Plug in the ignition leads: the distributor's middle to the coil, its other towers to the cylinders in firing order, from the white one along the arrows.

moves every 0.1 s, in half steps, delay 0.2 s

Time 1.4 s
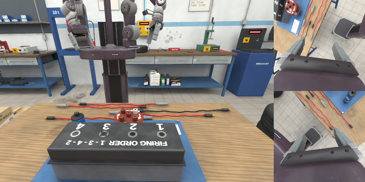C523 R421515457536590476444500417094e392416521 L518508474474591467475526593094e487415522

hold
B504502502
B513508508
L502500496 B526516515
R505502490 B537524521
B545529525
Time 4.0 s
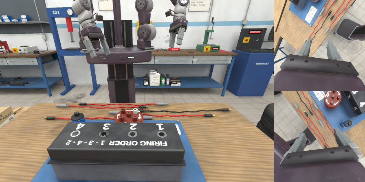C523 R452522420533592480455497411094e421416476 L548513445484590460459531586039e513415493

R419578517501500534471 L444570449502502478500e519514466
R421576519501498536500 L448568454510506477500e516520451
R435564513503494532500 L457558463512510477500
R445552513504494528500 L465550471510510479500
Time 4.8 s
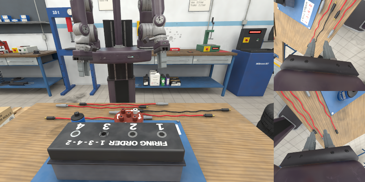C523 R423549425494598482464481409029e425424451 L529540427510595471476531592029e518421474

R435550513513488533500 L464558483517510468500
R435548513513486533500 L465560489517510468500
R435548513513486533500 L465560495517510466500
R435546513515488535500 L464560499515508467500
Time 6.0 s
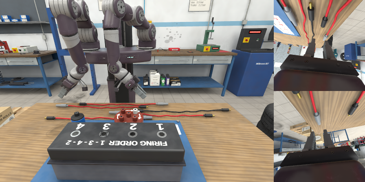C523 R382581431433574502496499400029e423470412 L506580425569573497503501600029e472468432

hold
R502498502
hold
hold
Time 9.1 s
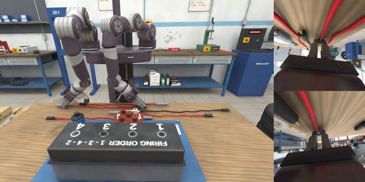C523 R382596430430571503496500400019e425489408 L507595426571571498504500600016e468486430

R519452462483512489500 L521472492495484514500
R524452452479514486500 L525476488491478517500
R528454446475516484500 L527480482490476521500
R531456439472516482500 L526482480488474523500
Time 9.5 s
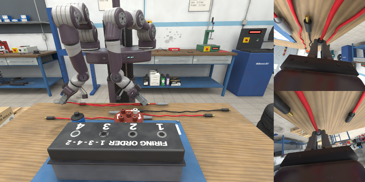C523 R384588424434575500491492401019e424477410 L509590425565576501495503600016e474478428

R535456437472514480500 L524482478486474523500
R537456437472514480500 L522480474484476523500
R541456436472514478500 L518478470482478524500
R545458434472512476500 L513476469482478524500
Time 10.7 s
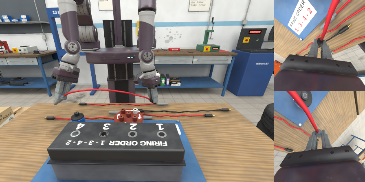C523 R413560381474590465449456426019e425443426 L518575403516598488443519580016e510452429

R576466423483502465500 L479464442478494530500
R580470425485502465500 L473464438478496530500
R584472425487500463500 L469466436479498532500
R586476425489498463500 L467470437481502532500
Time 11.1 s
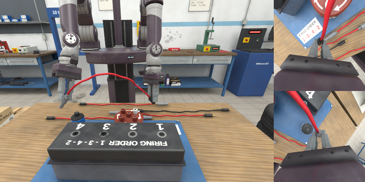C523 R428553365495588454436461434019e427443428 L515568391495596473434518573016e516449433

R588482426491498463500 L461474437483506532500
R590488428493496462500 L457478437485508533500
R593492430495494460500 L455482438487512533500
R585498437495494462500 L455488444489512531500
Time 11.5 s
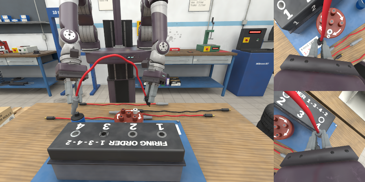C523 R447548349518583447427475436019e429449426 L507562377474588460431512572016e520450433

R574502446495496468500 L458494451490512527500
R559502461498496476500 L465496465492510523500
R542502474499496482500 L476498478495508514500
R523504486499498488500 L485500489497506508500
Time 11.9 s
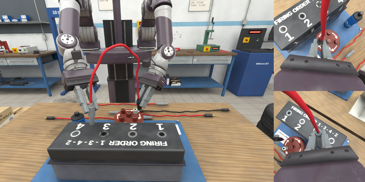C523 R465548335540574447425493434019e432460419 L498559364452576456436503577016e522458427

R508502497
hold
L498498504500500500500
hold
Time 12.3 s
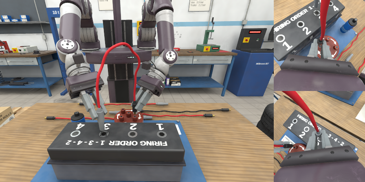C523 R472549331548570447426500433019e433465416 L495559360444571457439500579016e523462425

hold
hold
R498500502 L498500500
hold
L498498502
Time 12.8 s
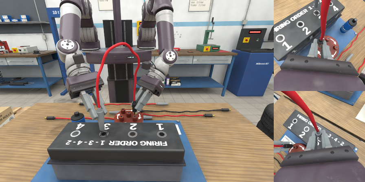C523 R472549331548570447426500433019e433466416 L494559360444571457439500579016e523462425

hold
R498498504
hold
R499504508 L501502508
R501510512498500498500 L499506516
R501512512 L499508516
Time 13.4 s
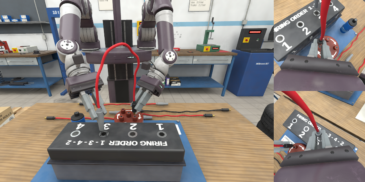C523 R471549331548570447426500433019e433466416 L494559360444571457439500579016e523462425

R501512508 L501510512
R500514506 L501512508
R500514504 L500512502
R498512502 L498512502
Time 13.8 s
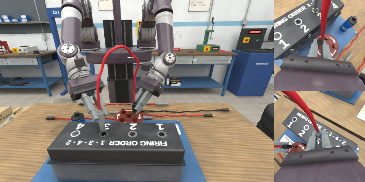C523 R472552333548569447426500433019e433468417 L494561363444571457439500579016e523463425

R498512502 L498512502498500500500
R498516504 L498514502
R500522504 L498522504
R500526500 L498530502
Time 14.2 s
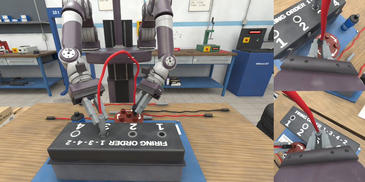C523 R471555333548570447426500433019e433470416 L494564363444570456439501579016e523465424

R498528502 L498532502
R500536500 L496542500
R500538500 L496544500506500498500
R502546498 L496542502
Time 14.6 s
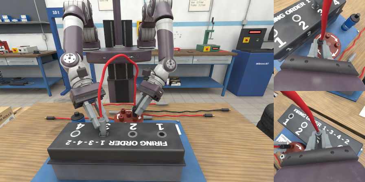C523 R472559333549568446426499433019e433475416 L494566363443569455439502579016e524468423

R502556498
R502564496 L496530502
R502560498 L498518502
R500556500 L498506504
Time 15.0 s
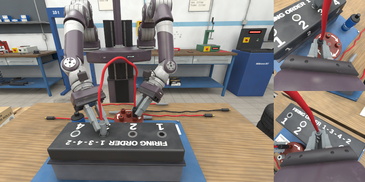C523 R472562333549567445426499433019e433479415 L494567362442567454439502579016e524470422

R501506492500500500500 L501504492502500500500
hold
hold
R501506492
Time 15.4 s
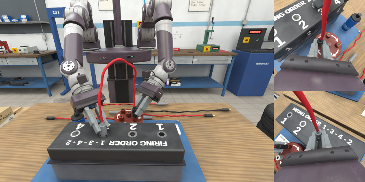C523 R472562332551565445427500432019e432480415 L494567362443568455439501579016e524469423

hold
hold
hold
R501504492 L501502492
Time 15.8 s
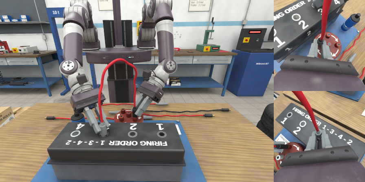C523 R472562332551566445427501432019e432480415 L494567362442568455439500579016e524469423

R501502492 L501500492
R501500492
hold
hold
R501500492498500500510 L501500492496498498513
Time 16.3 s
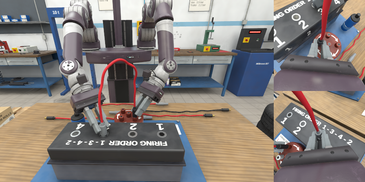C523 R472562332551566445427501432019e432479415 L494567362442569456439500579016e524469423

hold
L501500494498500500500
hold
R497492508 L503492508
R491486515 L509486511
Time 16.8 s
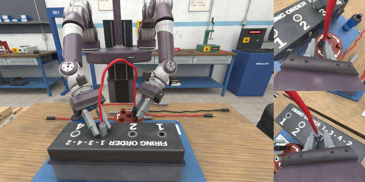C523 R472563331551566445427500432029e432480415 L495567361443568455439501579029e524469423

R484484525502500502500 L518486519500498498500
R479484538502500506500 L525486530503498494500
R472486552503500512500 L534490541507496489500
R466488571506500520500 L541496553509496485500
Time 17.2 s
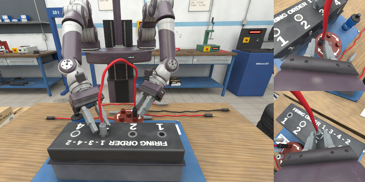C523 R470561333551566445427500432029e431477417 L497565363443568454439502579029e525466424

R463496583510498525500 L543506563512496479500
R461508592513496531500 L544516567514494473500
R461518592513494535500 L542522565515496469500
R461522586511492535500 L537524561515498467500
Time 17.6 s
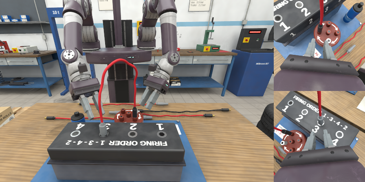C523 R463559347542574448427493432029e430466425 L505565373453577457436503577029e527459429

R459524582511492535500 L533524557515500467500
R456524578513490537500 L531522554515502467500
R456524572513488537500 L528520552515504467500
R457526568513488535500 L528518546515506467500
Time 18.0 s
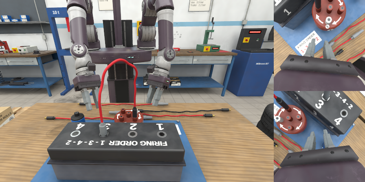C523 R455563365524586456434481427029e431458432 L513570386473590465436510576029e525454433

R457526564515488535500 L524516542513508469500
R457526558515488535500 L521516538513510469500
R456526554515486535500 L521514536513510469500
R456524552515486533500 L521512536513512469500
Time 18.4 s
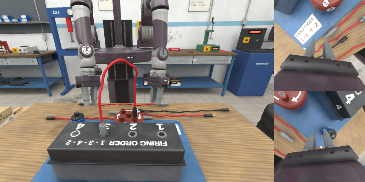C523 R445568379503594465447472420029e435452429 L519574396494597476443516580029e521453434

R458524550515486533500 L519510535513512469500
R458522548515486533500 L519510535515512469500
R457520544517486533500 L519510531516512471500
R459520540517484531500 L517510531516514471500
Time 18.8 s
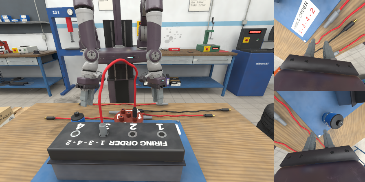C523 R436574389483595474463470412029e440452424 L524577403514598486454520587029e515454432

R459518538517484531500 L517510531516514471500
R459516538517486531500 L517508531516514471500
R461514537519486531500 L517506531516514471500
R463512535519486531500 L518506529516512471500
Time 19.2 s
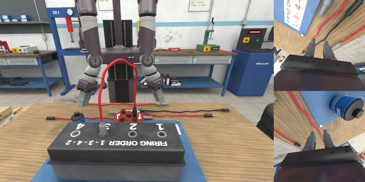C523 R427578397463591482481474405029e444457419 L528579410535594494467518593029e509458428

R463510533518484529500 L518506529518512470500
R464510531518484529500 L519506531518514470500
R466508529518486527500 L519506531518512472500
R470504527516488525500 L516506527516510477500
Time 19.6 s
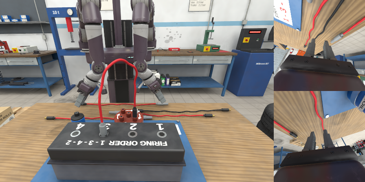C523 R419581405445583489497485401029e449464417 L532581415554584501480511597029e502464425

R478500522512492519500 L512504521512508481500
R485500515509494513500 L509500515507506485500
R491500509505496508500 L505500510503504492500
L502500506
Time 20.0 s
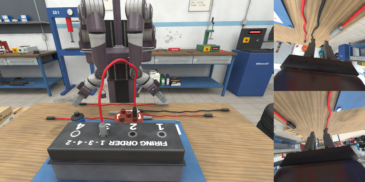C523 R412582410432573493507497400029e452471415 L535582421568573506489502599029e497472423

hold
L500498502
hold
B501503499
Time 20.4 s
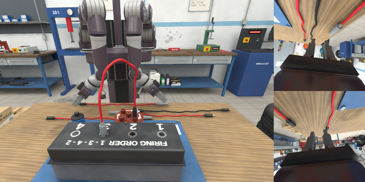C523 R411582411429571494509500400029e453473415 L536583422571570506491501600029e496474423

B502511497
B504522493
B507534490
B510545487
B512553484
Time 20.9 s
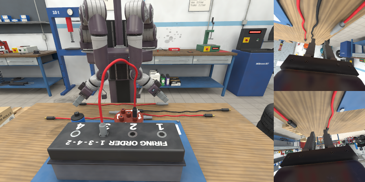C523 R414583411430571494508500400029e456473415 L539582421571570505492501600029e500474422

B513559482
B514562482
B514563482
B513562482
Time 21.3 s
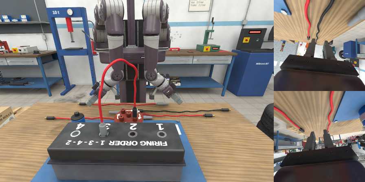C523 R433583411429571497503500400029e475473413 L559583415571570502496501600029e519474418

B512558482
B512552484
B510544487
B507535490
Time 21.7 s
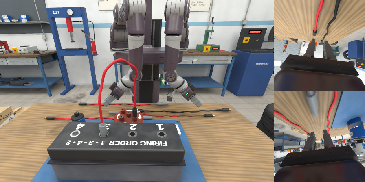C523 R456582411429571501498500400029e497473410 L581583408571570498502501600029e541474413

B505523493
B503511497
hold
hold
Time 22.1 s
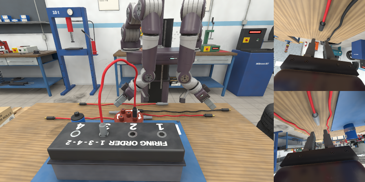C523 R469582409429570504494500400029e510473408 L594583402571571496505501600029e554474409

hold
R502498502
hold
hold
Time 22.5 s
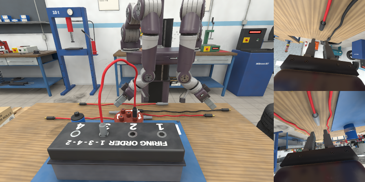C523 R469583409429571504494500400029e511472408 L594582402571570495505501600029e555474409

hold
hold
R498516504 L498514502
R499536506 L496532504
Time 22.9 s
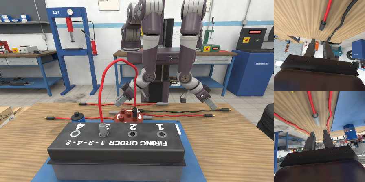C523 R469582409429571504494500400029e511472407 L594583402571570496505501600029e555474409

R498546504 L496544504502502502500
R498546504 L496546502
R498540504 L498540502
R500532504500500498500 L498530504
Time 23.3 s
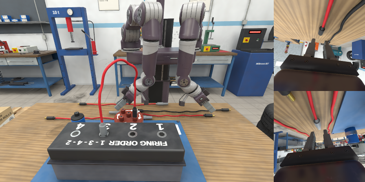C523 R469589410429570504494500400029e511479406 L594589403571571496506500600029e554480408

R500520502 L500518504
R500510502 L500510502
R502504502 L500506502
hold
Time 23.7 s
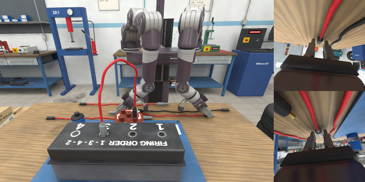C523 R469596410429571504494500400029e511486405 L593596403571571496506500600029e553487407

hold
hold
hold
R500498502500500500471 L500498500500500500471
hold
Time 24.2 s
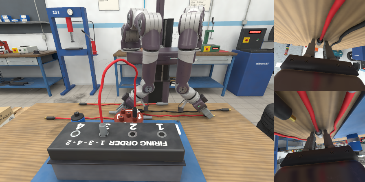C523 R469597410430571504494500400029e511487405 L593597403570571496506500600029e553487407

L500498502
hold
L500496502
R498490502 L500490502
R498482500498502500500 L500482500498498500500
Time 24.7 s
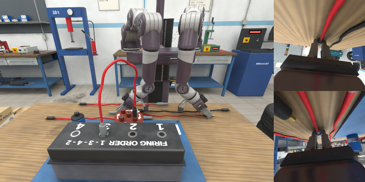C523 R469597410430571504494500400019e511487405 L593597403570571496506500600016e553487407

R494472499496506498500 L496474498494496502500
R490466495494510497500 L494468495490494505500
R485460489489516493500 L489464491485492507500
R481458486487520491500 L483462487479490510500
